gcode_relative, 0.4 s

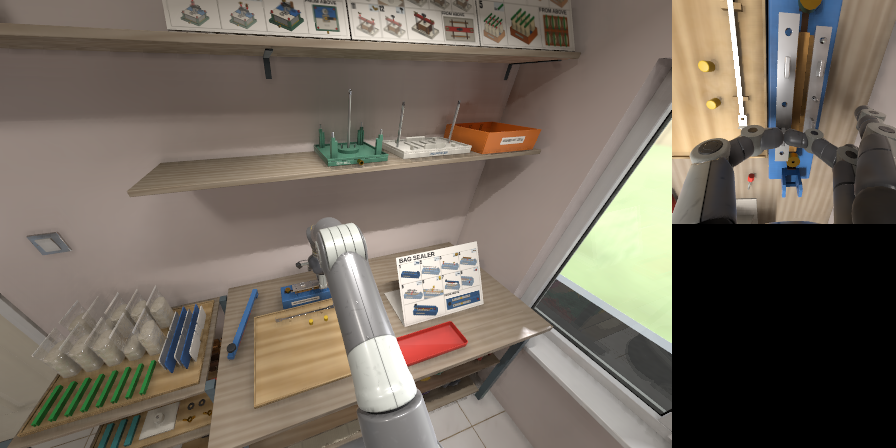R 754 -13 106, 5 1 -100, 100 -1 5, 0, tips 0 -12 157, 30 100 175, 0 9 159, -30 99 175. Base. Camera 26 131 886, 81 -25 -53, -29 -96 0

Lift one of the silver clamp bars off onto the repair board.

G91 G1 X-17.8 Y-5.3 Z23.9 A0.1 B-0.1 C10.5 S0.0
